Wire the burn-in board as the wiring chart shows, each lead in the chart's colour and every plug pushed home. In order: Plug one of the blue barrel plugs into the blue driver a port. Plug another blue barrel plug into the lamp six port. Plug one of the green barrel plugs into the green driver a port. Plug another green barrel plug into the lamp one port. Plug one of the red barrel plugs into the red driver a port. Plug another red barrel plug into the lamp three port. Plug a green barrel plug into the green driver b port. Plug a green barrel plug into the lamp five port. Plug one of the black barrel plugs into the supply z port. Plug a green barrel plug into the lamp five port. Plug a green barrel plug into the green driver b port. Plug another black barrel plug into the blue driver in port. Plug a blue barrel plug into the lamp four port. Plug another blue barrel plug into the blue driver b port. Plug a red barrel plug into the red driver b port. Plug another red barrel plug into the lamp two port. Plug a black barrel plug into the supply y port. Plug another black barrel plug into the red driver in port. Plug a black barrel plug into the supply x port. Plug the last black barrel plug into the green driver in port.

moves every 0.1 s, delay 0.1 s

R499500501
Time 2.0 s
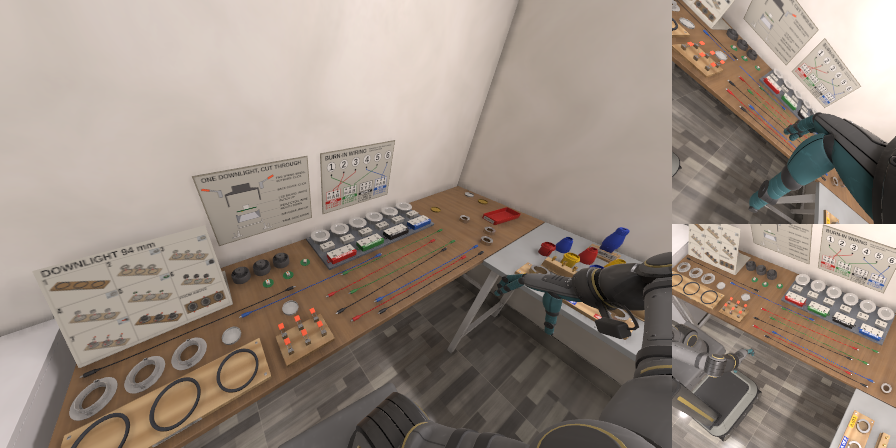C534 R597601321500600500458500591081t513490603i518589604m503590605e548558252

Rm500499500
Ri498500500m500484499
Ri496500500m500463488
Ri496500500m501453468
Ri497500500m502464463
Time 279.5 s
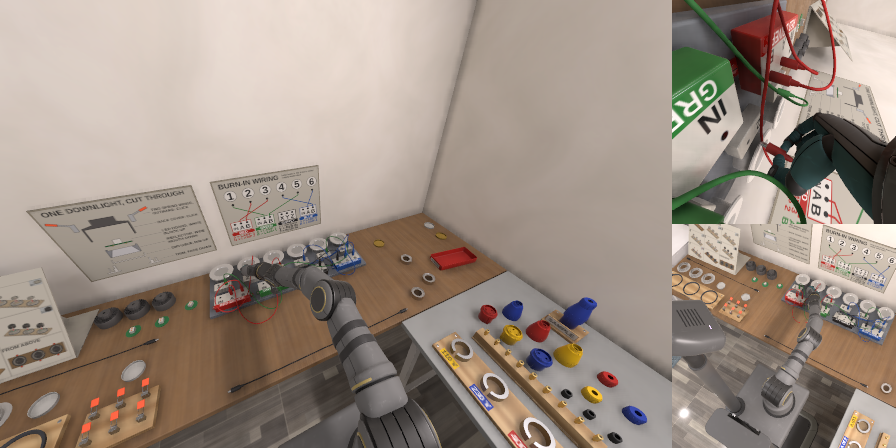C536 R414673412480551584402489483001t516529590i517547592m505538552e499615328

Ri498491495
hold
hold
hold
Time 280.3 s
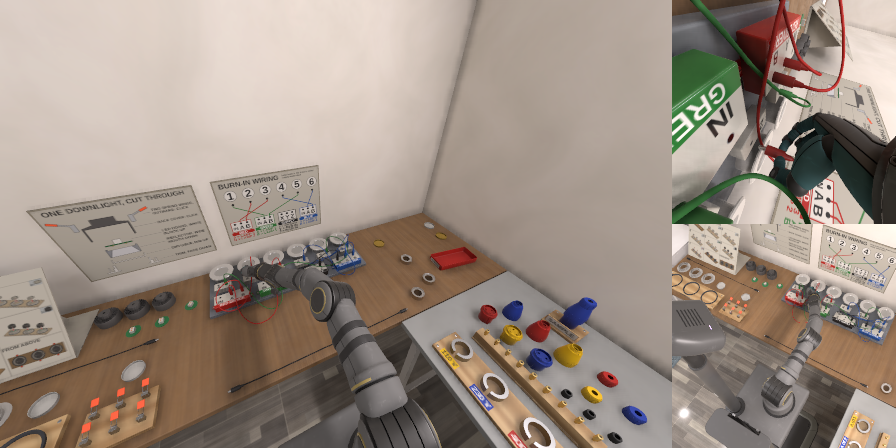C536 R414674412480551584402489483001t514528591i517546592m505538552e499615328

R499507501503501503500
R500506500
R501505500
R501504500
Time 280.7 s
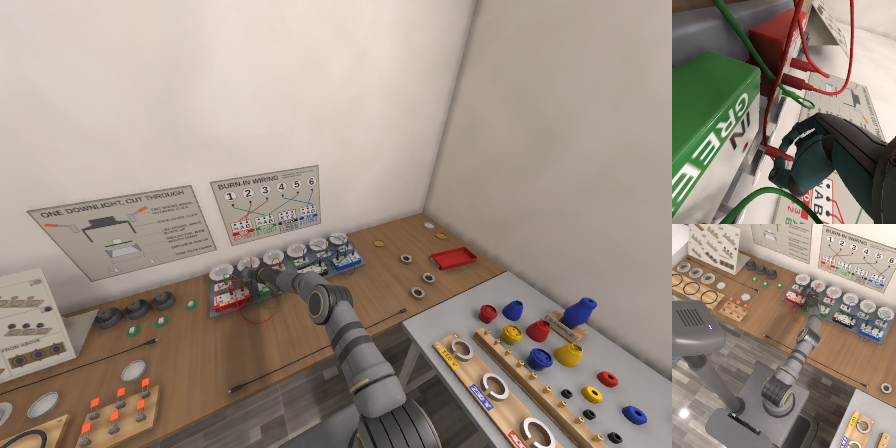C536 R414676412479547586402485484001t514528591i517546592m505538552e497618328

R501504500
R501504500
Rt502512494i500489493m500500501
Rt503513493i501488492
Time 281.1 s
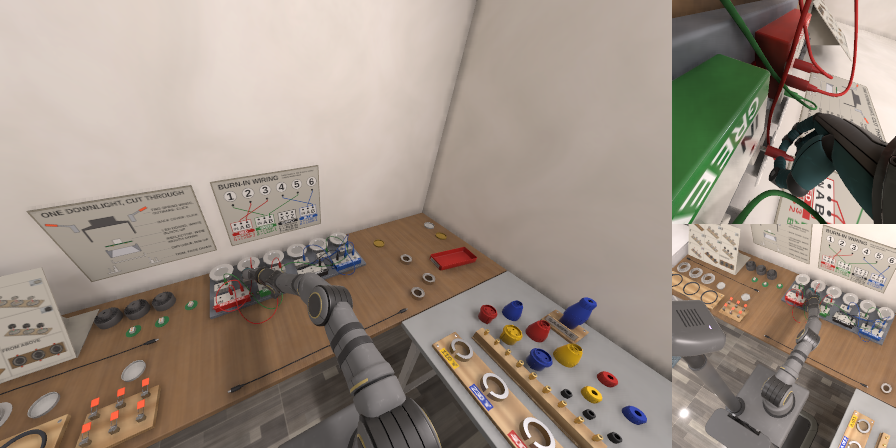C536 R414677412479547586402485484001t514528591i517546592m505538552e497619328

Rt503515492i501486491
Rt503517491i501485490
Rt504518490i503483489
Rt505520487i504482486
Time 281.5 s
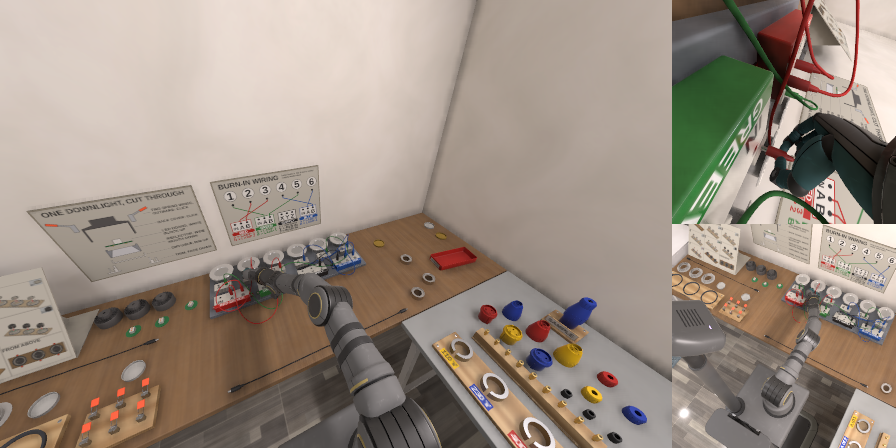C536 R414677412479547586402485484001t513529591i516546592m505538553e497619328

R500501500498499498500t505522486i504481485
R501502500495499496500i505480485
R501502499494499495500
R502503500493500495500
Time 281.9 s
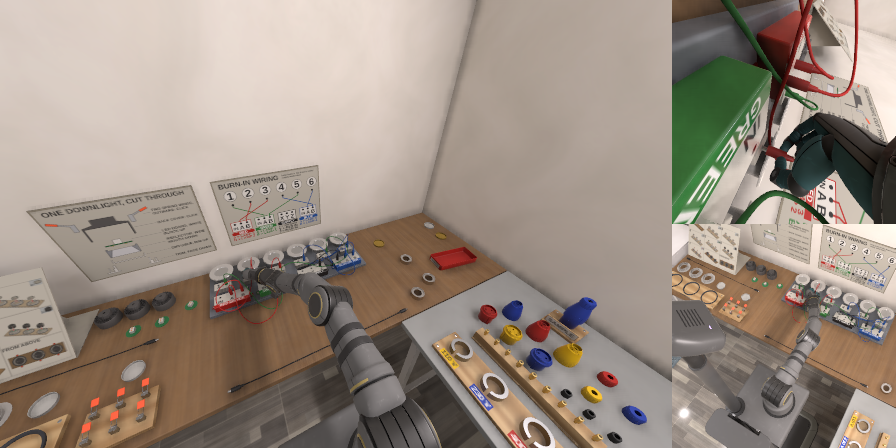C536 R414677412479548585402487483000t513529591i516546592m505538553e497619328

R503504500495500496500
R503506501
R503507500
R503509500
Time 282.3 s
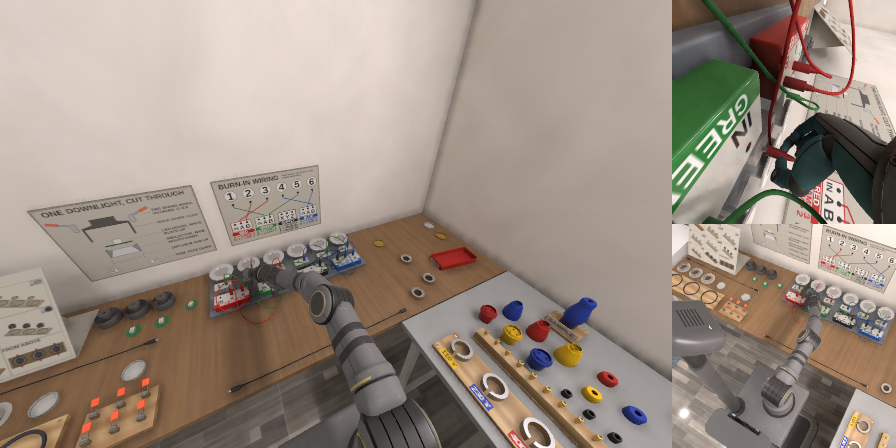C536 R414678412481554582402490484000t512529591i515546592m505538553e498619328

R503510501
R503511501
R503512501
R502513500
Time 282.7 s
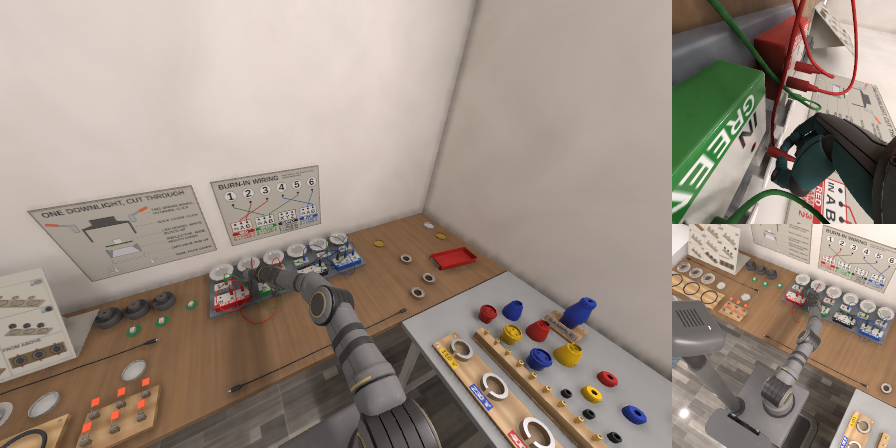C536 R414679412481554582402490484000t512530590i515546592m505538553e498620329

hold
hold
R502506500
R502504500
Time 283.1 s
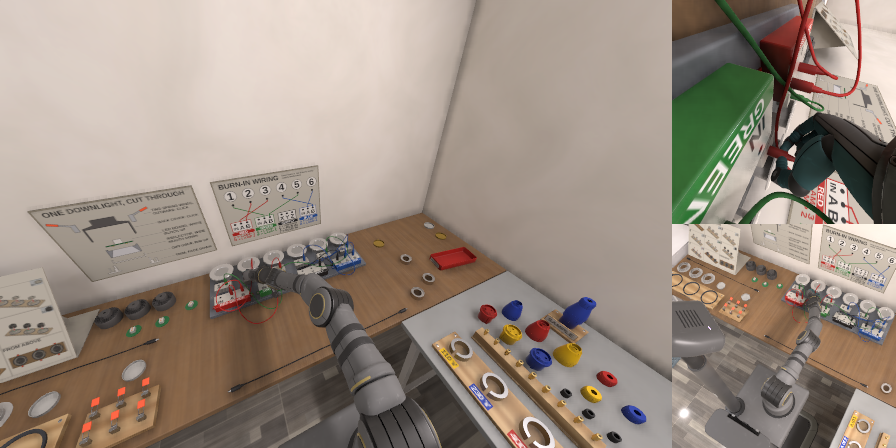C536 R414680412481554582402490484000t512530590i515547592m505538553e498622329

hold
hold
hold
hold
R501502500t505520488i504481486m500500501
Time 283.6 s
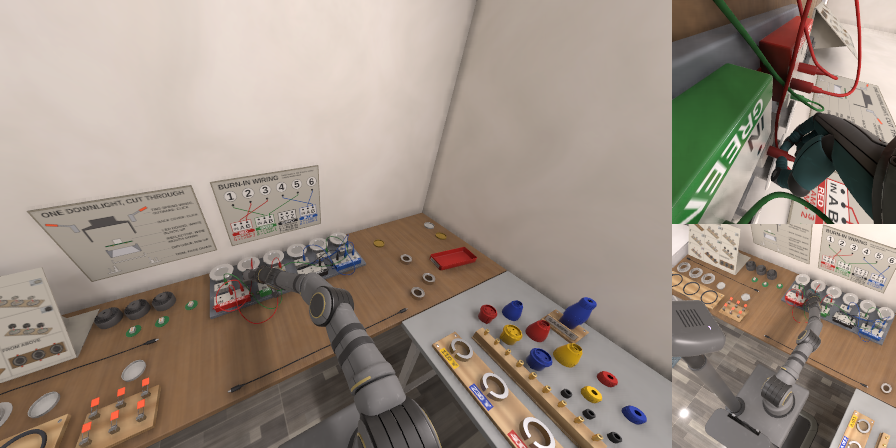C536 R414679412481554582402490484000t512530590i515546592m505538553e498621329

R501501500t504510494i502491493m500499504
R501500500t503498499i500504498m500499507
R501498499t502493501i499509499m500501506
R501490494t501492502i498509500m500500505
R502478488t501494501i498507501m500500504
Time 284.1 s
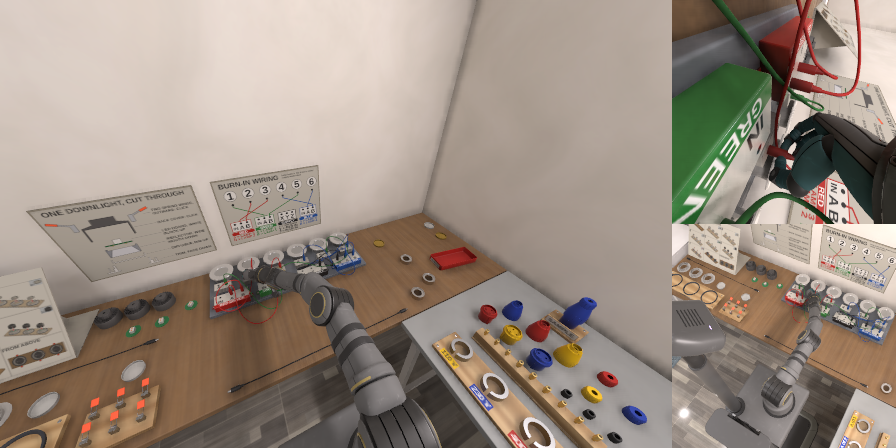C536 R414680412481555582402490484004t514527590i516551591m505537559e498620328

R505463481t500498500i499502501
R510452476t500500499
R518445473i500499500
R527445470499503500500
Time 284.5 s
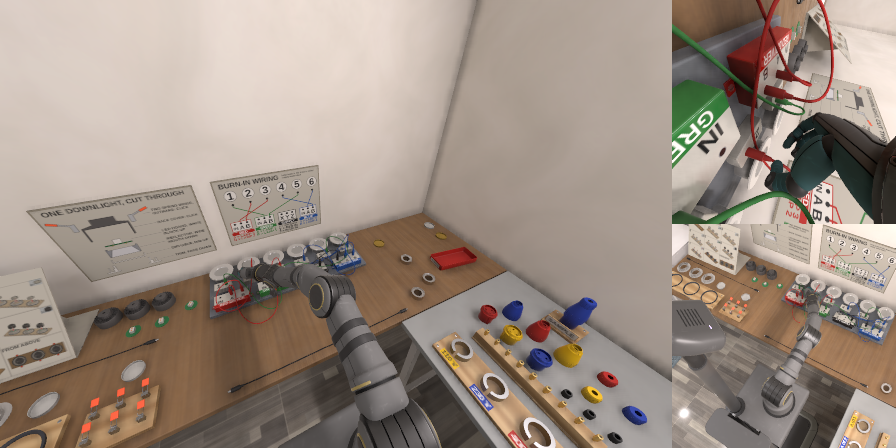C536 R415671407480554582402490483012t514522591i514557592m505537562e499607327

R539451469497508500500
R549460470495513501500
R559471474494517501500
R566480477493519501500
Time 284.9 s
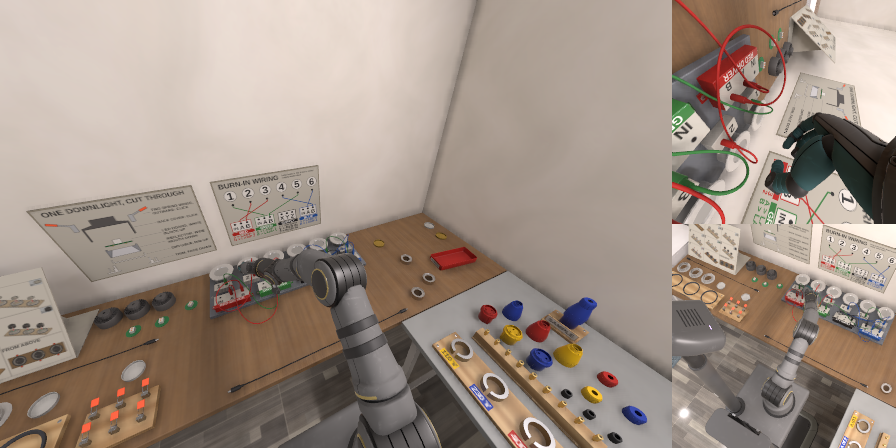C536 R425655397485556582401489489011t514523590i514556592m505537562e502584318

R570488481493519501500e520461466
R572494484493519501500
R573499486493519502500
R572502488493519502500
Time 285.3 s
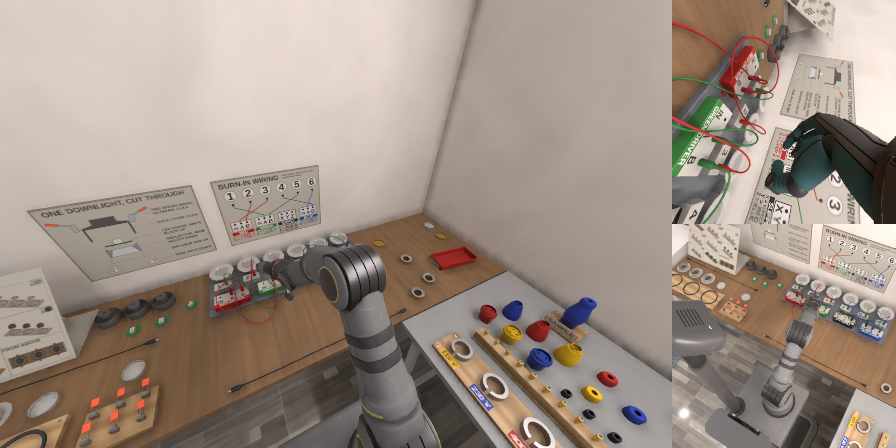C536 R446650391500561579401488509011t514523590i514556592m505537562e508570307

R572504489493519502500
R572506490493519501500
R573507491493519501500
R572508492493519501500
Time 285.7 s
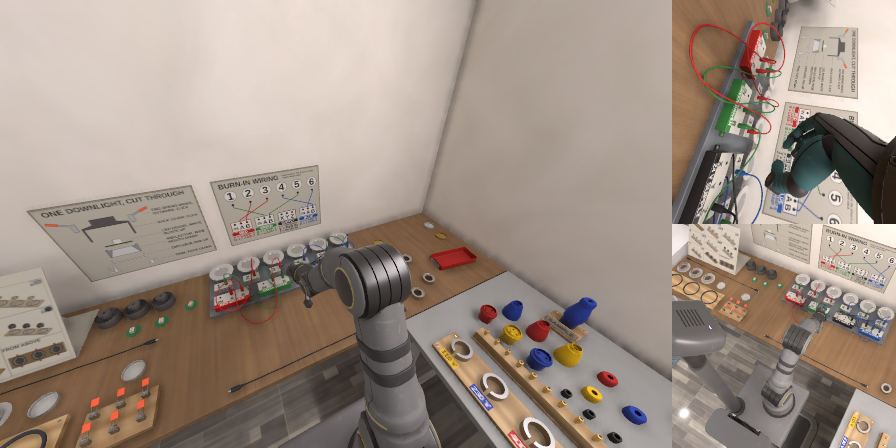C536 R468651387514567573405487530011t514523590i514556592m505537562e513564300

R572509493493519502500
R571510493493519502500
R572512493493519501500
R572512493493519501500
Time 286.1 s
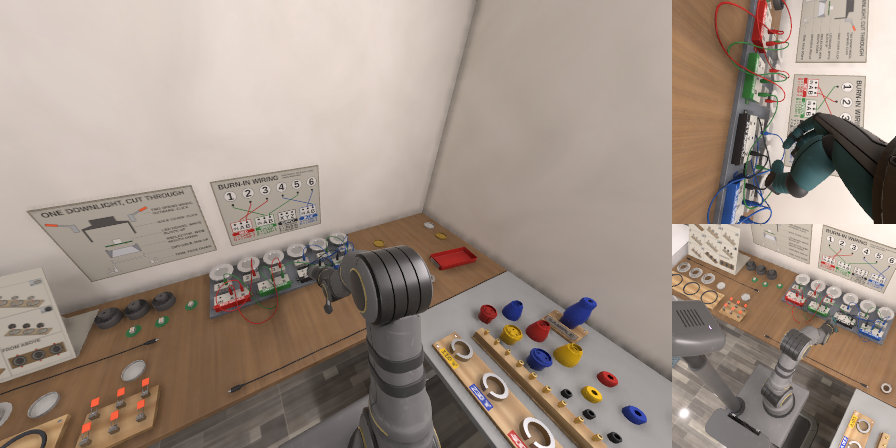C536 R491654384526572564414488549011t514523590i514556592m505537562e518561295

R572514493493519501500
R571515493494519502500
R571516492494519502500
R570518492493519502500
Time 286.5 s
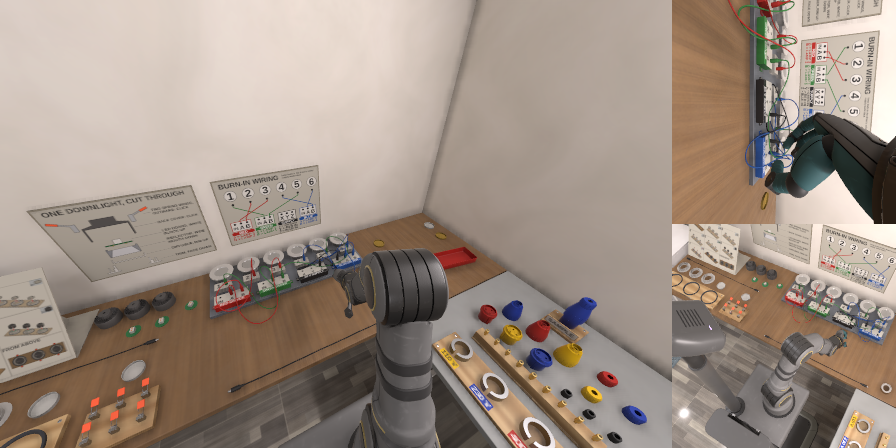C536 R514658381537577552425491566011t514523590i514556592m505537562e522560294

R570520492493519501500
R569522492493519501500
R568525491493518501500
R566528491494518501500
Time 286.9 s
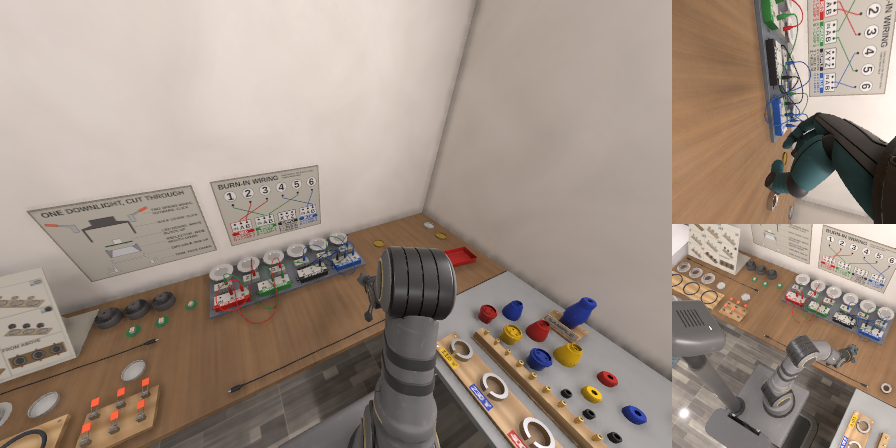C536 R535664378545581538440495580011t514523590i514556592m505537562e526562297

R561533491495515501500
R555537491496512501500
R543537492e524521525
R531535493e522522523
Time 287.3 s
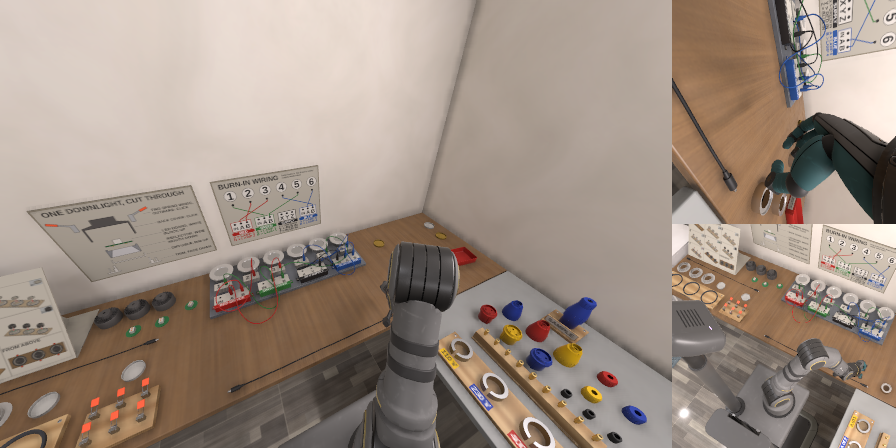C536 R555674375549583526455499589011t514523590i514556592m505537562e532566304

R518530496e516519519
R509524498500501500500e510516516
R504516499
hold
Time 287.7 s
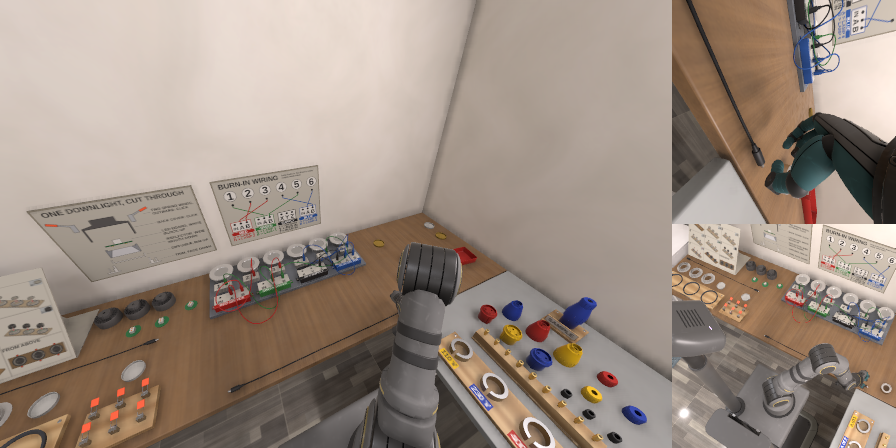C536 R563684373549584523458500591011t514523590i514556592m505537562e538572310

hold
hold
hold
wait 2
R499500501
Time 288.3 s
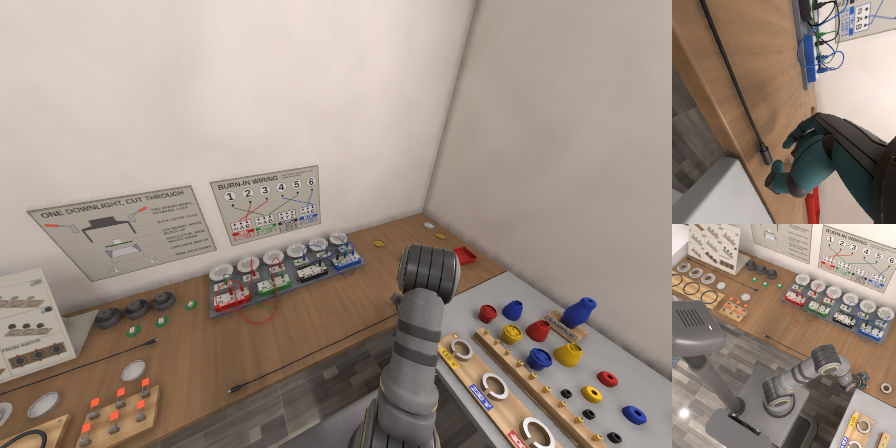C536 R563686373549584523458500591011t514523590i514556592m505537562e539574312

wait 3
R499506500500499500500
R500512499
R500515499500498499500
R500514500
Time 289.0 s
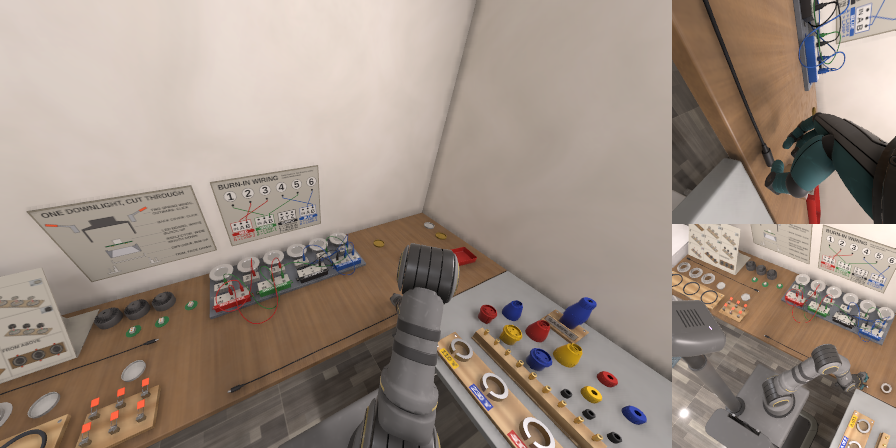C536 R563688373549584523458500591011t514523590i514556592m505537562e539575313

R500512500
R500510500
R500507500
hold
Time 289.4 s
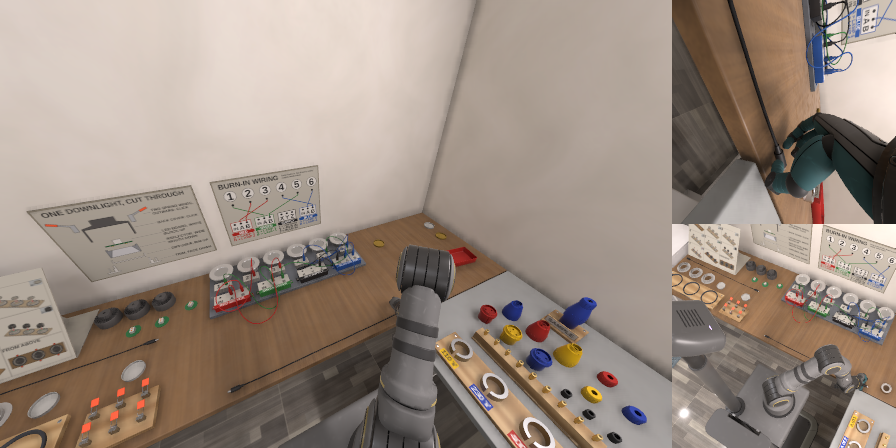C536 R563692373550584524457500590011t514523590i514556592m505537562e539578315

hold
hold
Rt500502500i500497500
Rt500504500i500495500
hold
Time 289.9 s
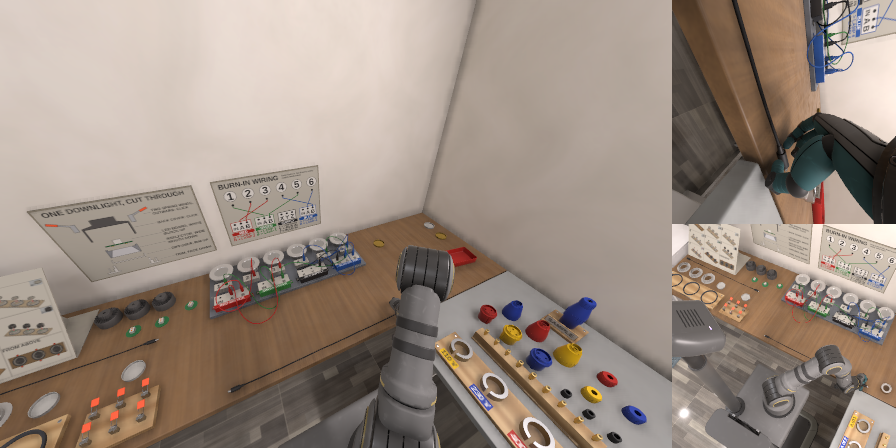C536 R563693373550583524457500590010t514523590i514555591m505537562e540579316

Rt500504500i500495500
Ri500495500
hold
Rt500502500i500495500
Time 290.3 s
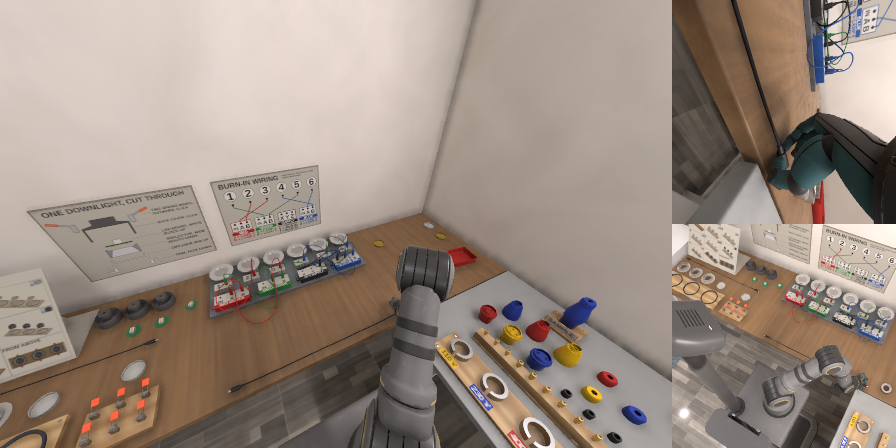C536 R563693373550583524457500590004t514527590i515551591m505537562e540579316

hold
Rt501500499i501498499
Rt502507495i502492495m500500498
Rt502514492i503486491m500500497
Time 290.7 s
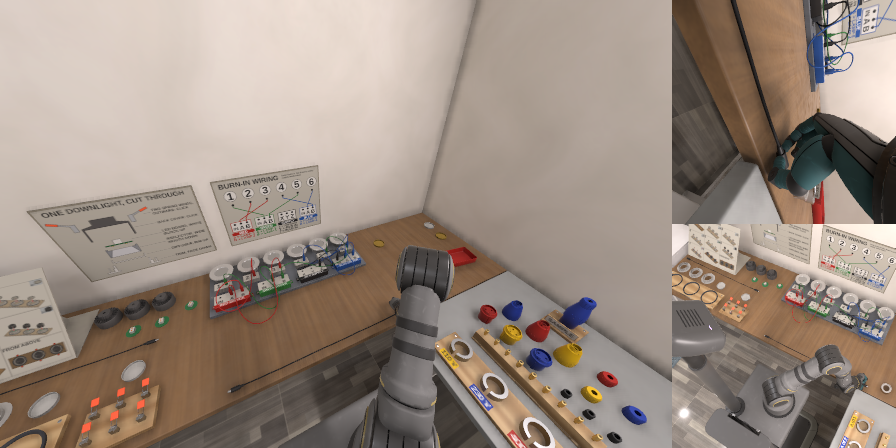C536 R563693373550583524457500590002t514528590i515549591m505537562e540578316

Rt502515491i503486491
Rt502516491i503484491m500500497
R500497500t502517491
R500491500m500500497
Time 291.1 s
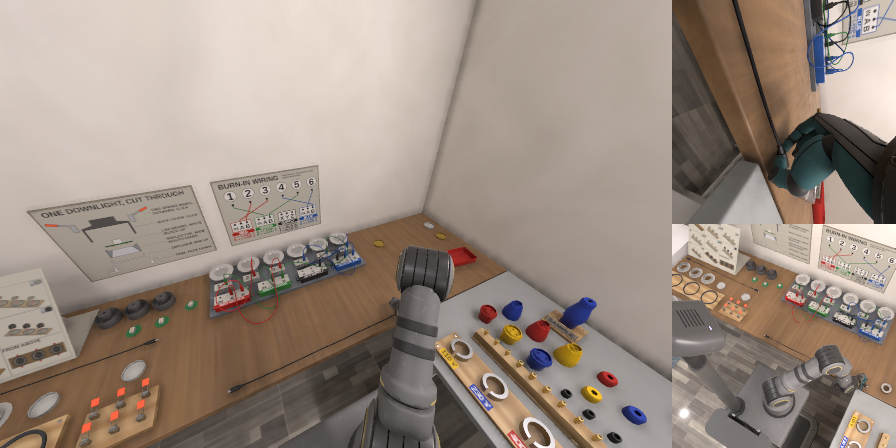C536 R563693373550583524457500590001t515528590i515548591m505537559e540579316

R500484500
R500478500t502513492i503488492m500500497
R500473500t501509495i502492495
R500471500t501507496i502493496m500500498
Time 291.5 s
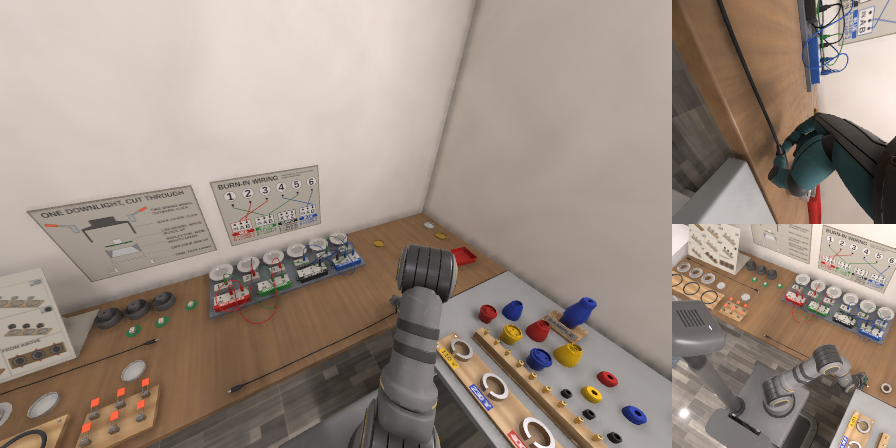C536 R563688373550584524457500590001t515528590i515548592m505537556e539576313

R500478500m500500498
R500487500
hold
hold
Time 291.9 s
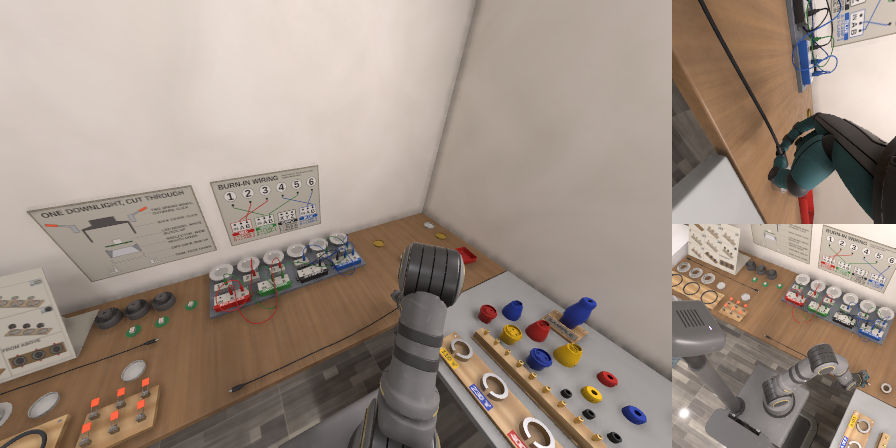C536 R563682373550584524457500590001t515528590i517548591m505537554e538571308

hold
R498489501502504505500
R494478503504509510500
R488470505506513515500
R482468506506514517500
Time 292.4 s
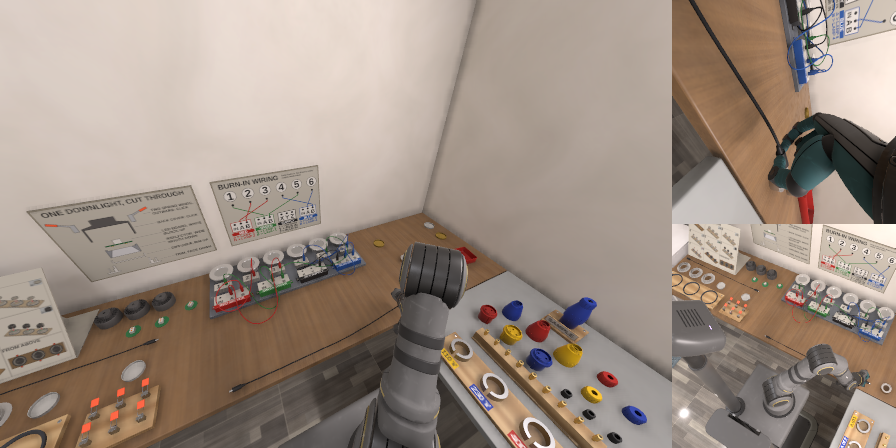C536 R563679373547585524460497591001t515528590i517548591m505537553e538569306

R476470508507515519500
R472472510507515519500
R468475512508516519500
R466478513508516519500i500493496m500501499
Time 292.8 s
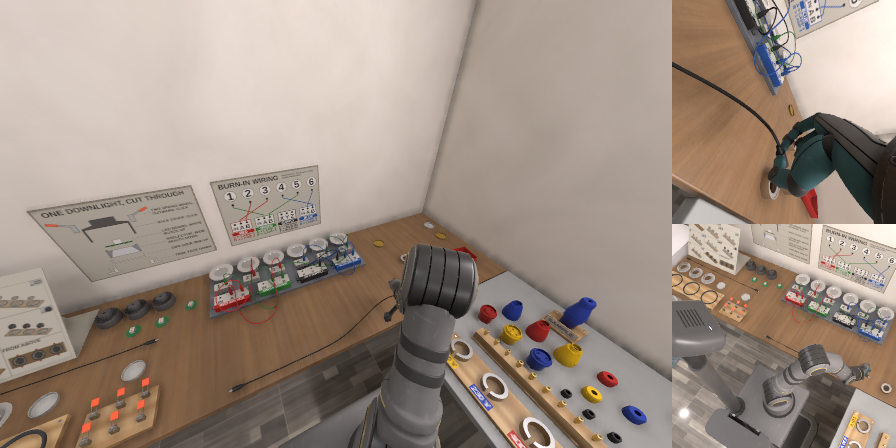C536 R556670375534591524477484596001t515528590i517548591m505537553e535564299

R465481514508516519500t501509496i500491495
R464483514508515519500t502511495i501490494
R463484514508515519500t502513493i502488492
R463486515508515519500t502515492i503487491
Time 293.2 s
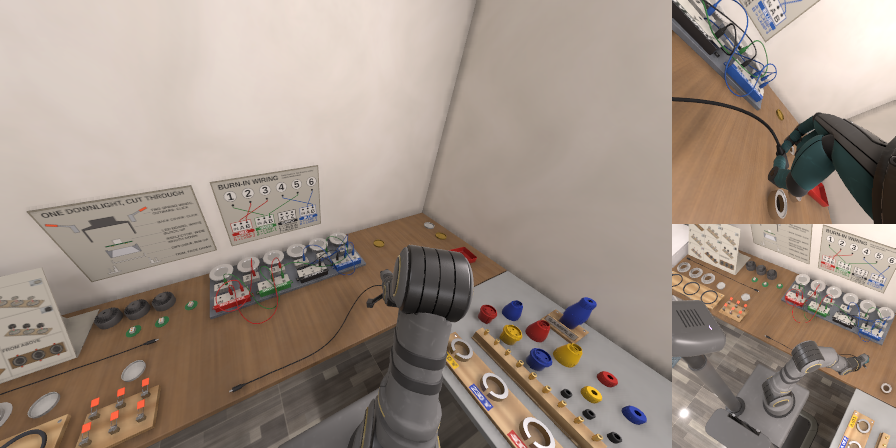C536 R545663379519594527498473596002t515528590i515548592m505538552e531562297

R462487515508515519500t502516491i503485490
R462488516508516519500t503517490i504485489
R463489516508516519500t503519490i504483489
R463490516508516519500
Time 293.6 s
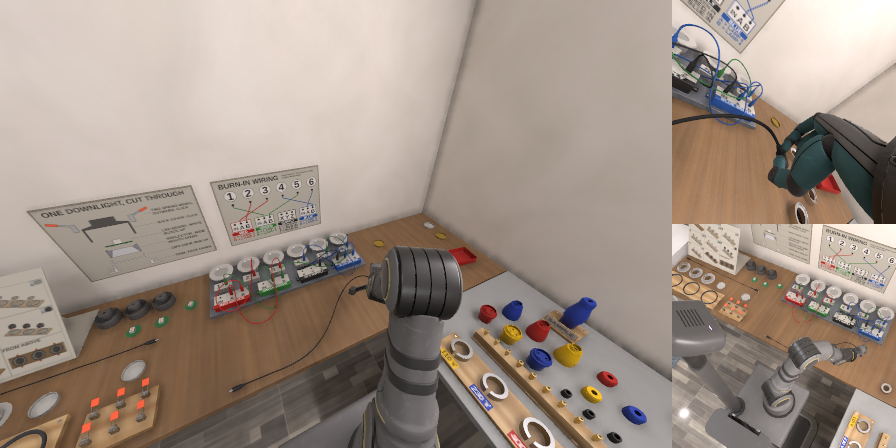C536 R533659384505594533519467592002t515528590i516548591m505538552e527562296

R463491517508515519500
R462492517508515518500
R462492518508516519500
R462493518507516519500
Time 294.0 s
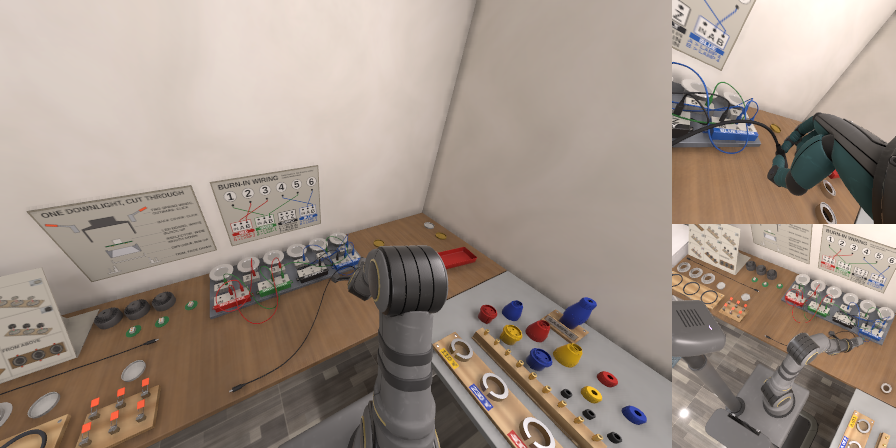C536 R521656390492591542542465584002t516529591i515548592m505538552e523562299

R462493518507516519500
R462494519508515519500
R463495519508515519500
R463495520508515519500
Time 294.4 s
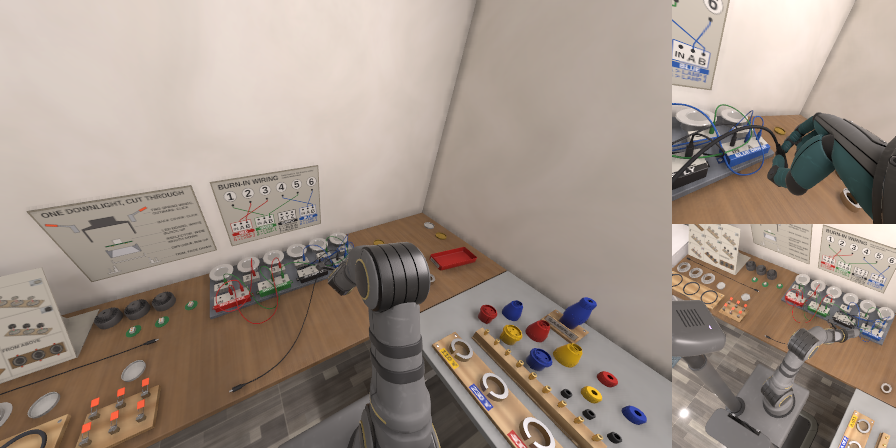C536 R509654396482584551562469572001t516529591i515548592m505538552e519565302

R463496520508516519500
R463496521508516519500e488517520
R463498521508516519500e488519521
R464498522508516519500
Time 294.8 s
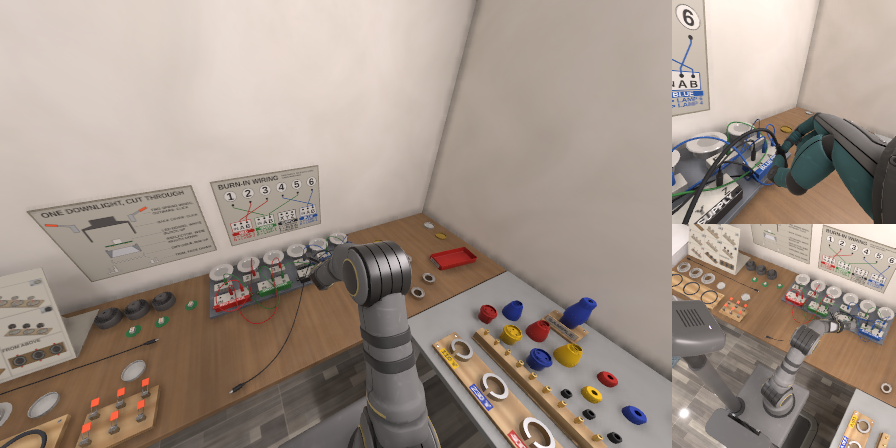C536 R497652402475575562578478558001t516529591i515548592m505538552e515569308

R464500523508516519500
R465502524508515518500
R463508528507513516500
R464516530505510512500
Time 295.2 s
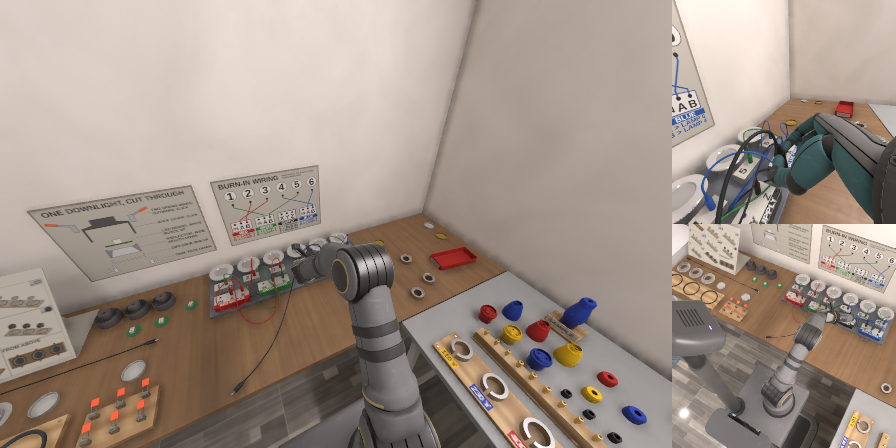C536 R485651410473564572590491542001t516529591i515548592m505538552e511576315

R469531527503506508500
R478544522t501518488i504483487
R488549514
R494545507
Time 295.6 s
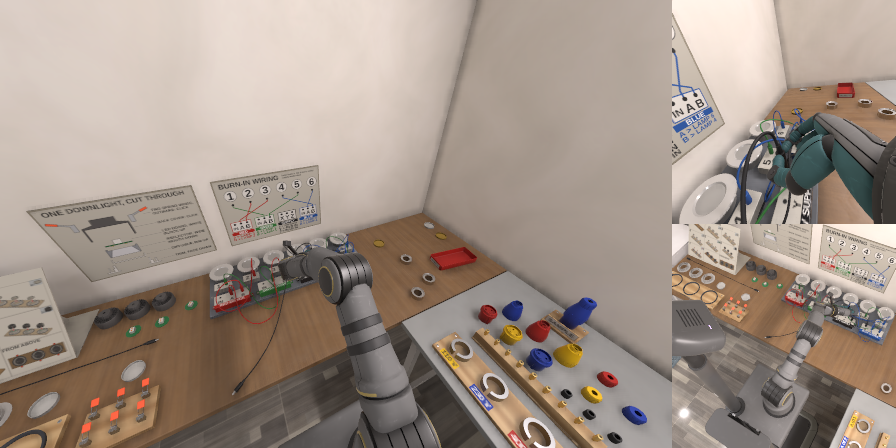C536 R476659418473558577594500533002t516529591i515548592m505538552e504589322

R498536503
R500527500t501517490i503484489
R500517500t501512493i503488492
Rt501509495i502490495
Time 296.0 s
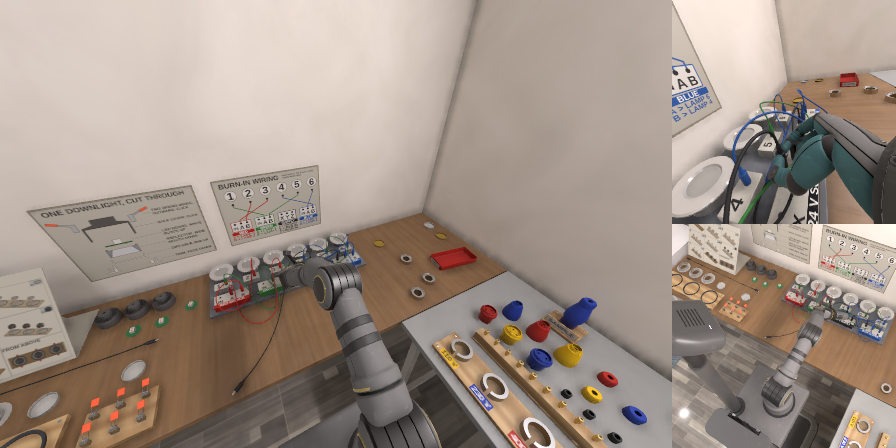C536 R474671420473557577594500534001t515529591i516548592m505538552e501599326

hold
hold
R501500500
hold
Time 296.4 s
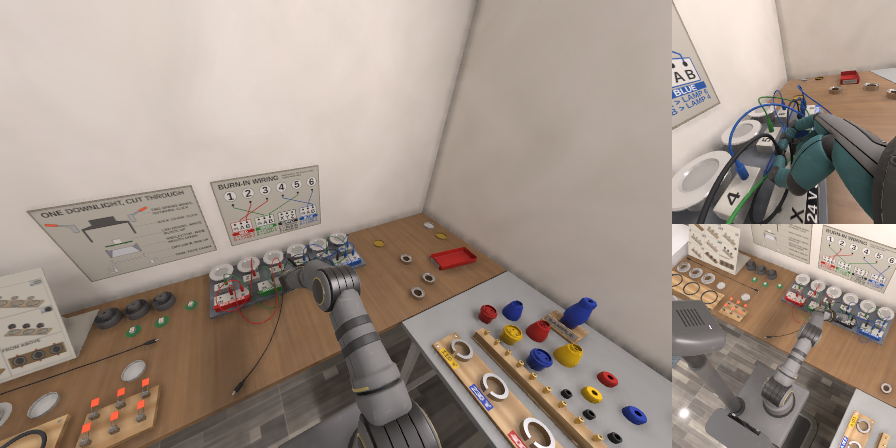C536 R474674420472557577594500534001t515529591i520547592m505538552e501601326

hold
hold
R501499500
hold
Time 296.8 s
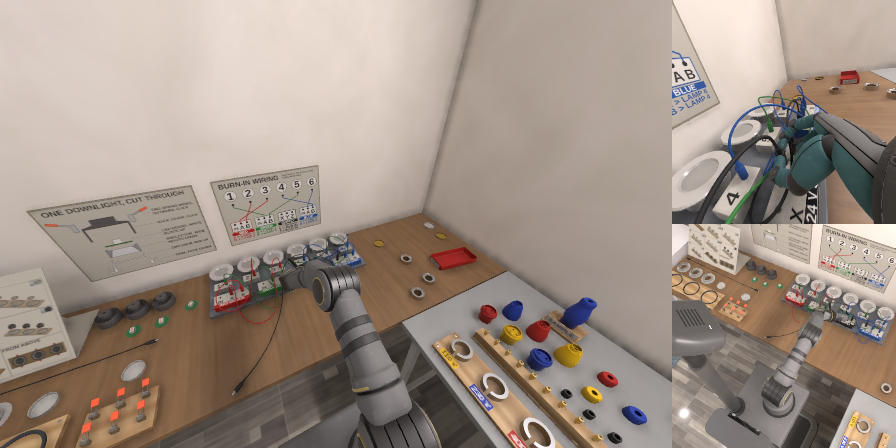C536 R474674420472557577594500534001t514529590i520547592m505538552e501601326

hold
R501503499497501507500
R500506498495501512500
R500508498495501512500
R500508499496500508500
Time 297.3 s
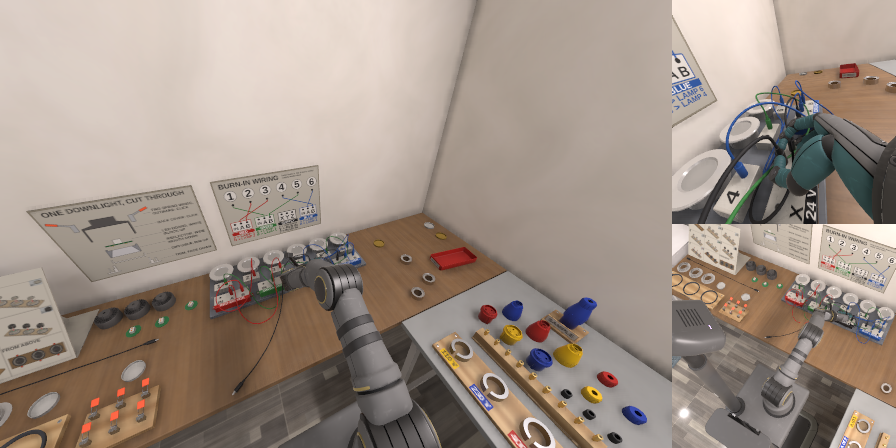C536 R474675420469557576594507533001t514529590i520547592m505538552e502600326

R501507499
R500506500
R500505500
R500504500
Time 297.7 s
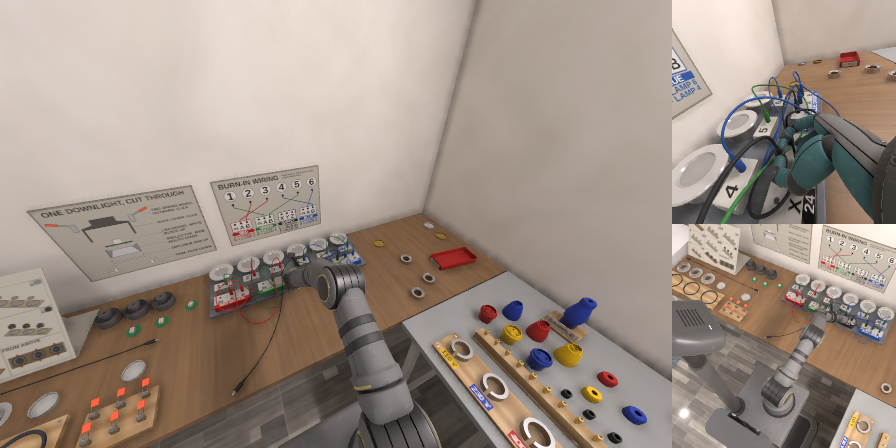C536 R474677420466558574594513533001t514529590i520547592m505538552e503600327

hold
Rt502511494i498490493
Rt502513493i498488492
Rt502515492i500486490
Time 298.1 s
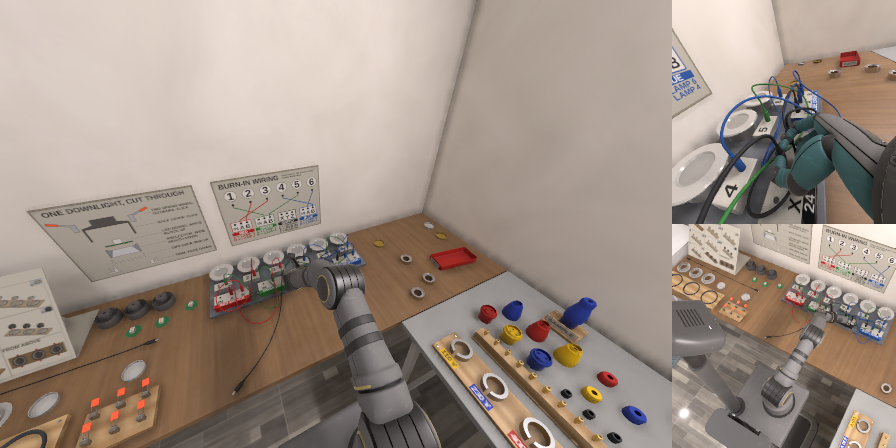C536 R474677420466558575594512533001t514529590i516548593m505538552e503601327

R498503499t503516491i504483489
Rt503518489i504482487
R498503499500500500500t504520487i505480485
R499502500501500497500t504521486i505479483
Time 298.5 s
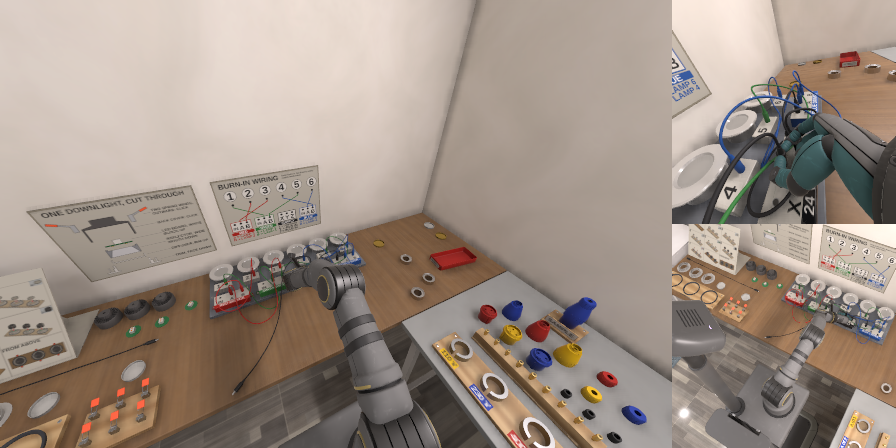C536 R474678420466558575594512533001t514529590i516548593m505538552e503601327

R499502500502500494500t504522486
R499502500503500492500
R499502500503500491500
R500502501504500491500
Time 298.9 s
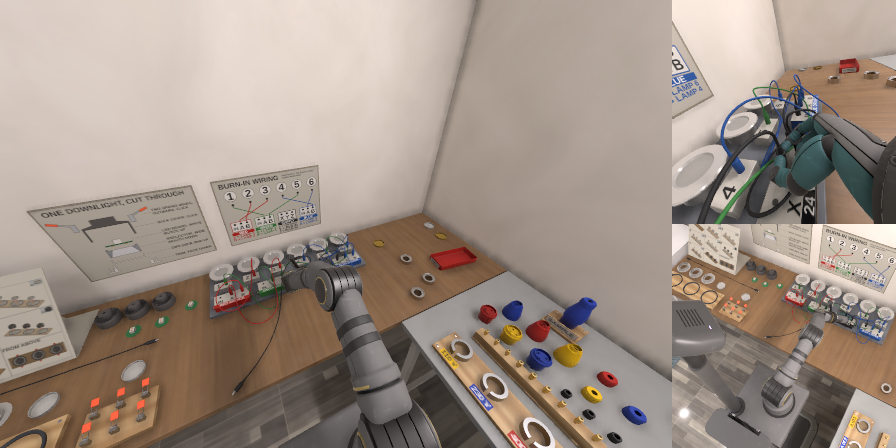C536 R474678420470558576594506533001t514529590i515548593m505538552e502602327

R500502501504500491500
R501503501
R501505501
R500507501
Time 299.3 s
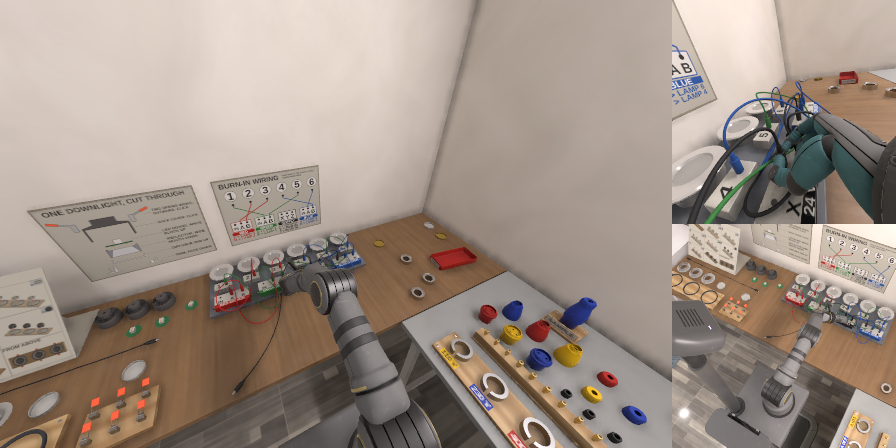C536 R474678420475557578594497533001t515529591i515548593m505538552e499604327

R500508501500500499500
R499509501
R499510501
R499511500
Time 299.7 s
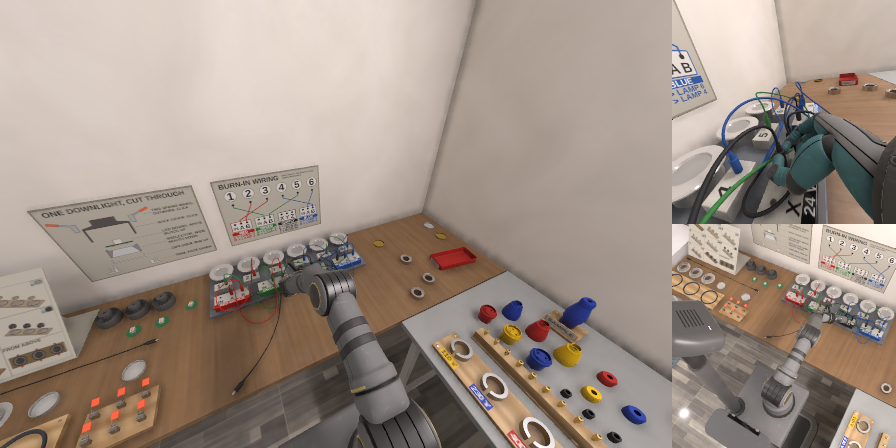C536 R474678421475557579594495533001t517529591i515548592m505538552e499605327

R499512500
R499512500
R499510500
R500505500
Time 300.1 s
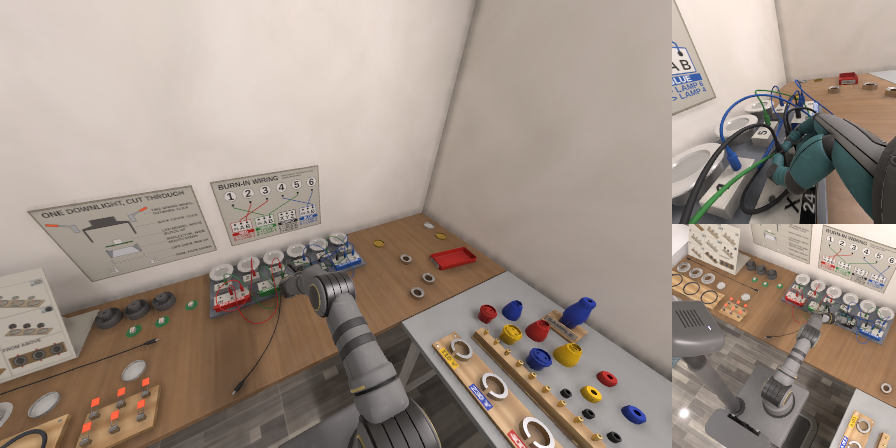C536 R474680421475557579594495533001t518529591i515548592m505538552e498606327

R500503501
R500502501
hold
hold
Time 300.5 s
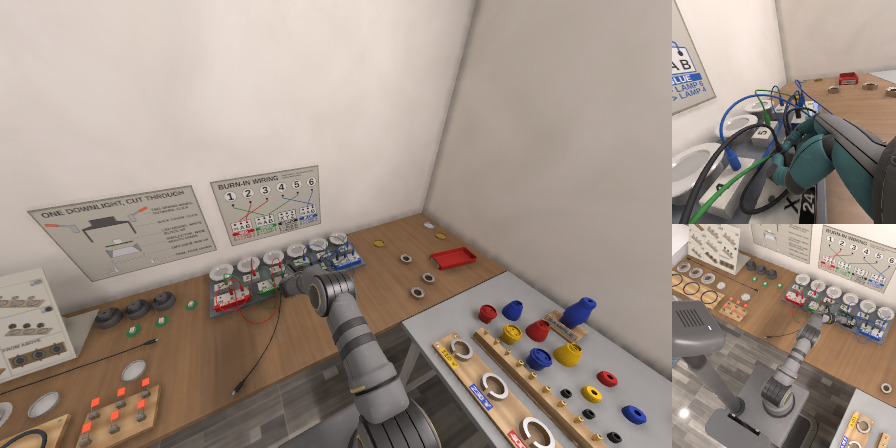C536 R474680420475557578594495533001t517529591i515548592m505538552e498606327

hold
hold
hold
hold
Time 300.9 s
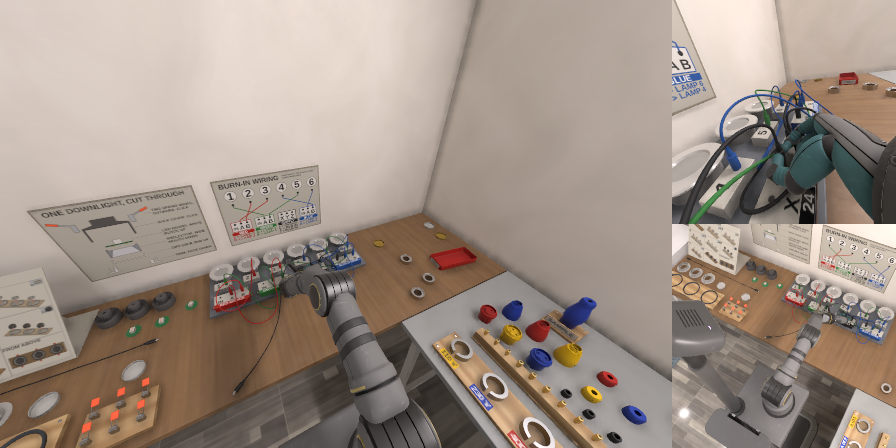C536 R474680420475557578594495533001t517529591i515548592m505538552e499606327

hold
hold
hold
hold
